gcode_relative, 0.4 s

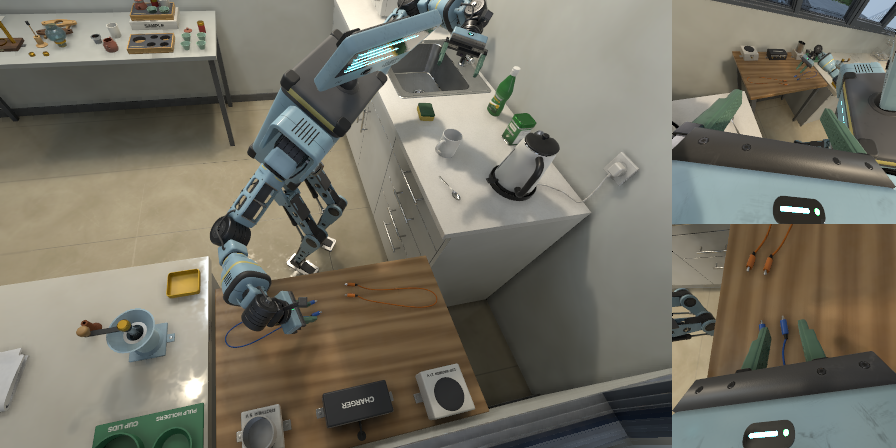R 325 -603 66, 40 52 -75, 80 -60 1, 39. L 414 199 494, 9 -92 -39, -99 -13 8, 110. Base. Camera 491 -896 1044, -21 53 -82, 89 46 7

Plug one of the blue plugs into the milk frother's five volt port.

T1 G91 G1 X1.8 Y5.0 Z-12.8 A0.1 B0.4 C0.0 S32.0
